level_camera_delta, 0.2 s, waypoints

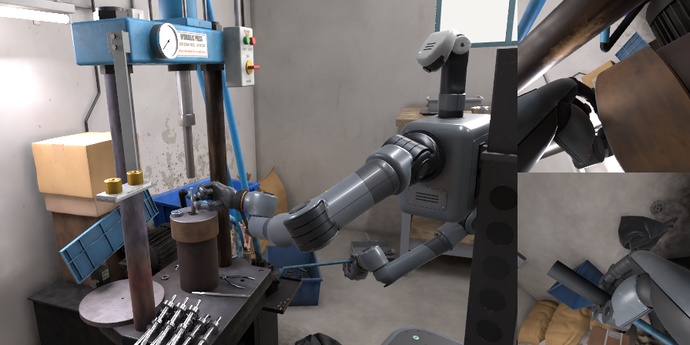R 339 731 1471, -18 0 98, -6 100 -1, 18, tips 17 30 124, 25 64 124, 6 64 124, -14 64 121. L -214 376 1179, -95 2 -30, 30 23 -92, 0, tips 17 -33 108, 25 -57 109, 6 -44 67, -13 -42 60. Base. Camera 1168, -1 24 97, 100 4 0

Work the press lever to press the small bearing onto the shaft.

R501504500500500500485t501511498i500501501m500500500r500500500 L500500501500500500499t500497499i500504498m500500500r500500500 B500500500
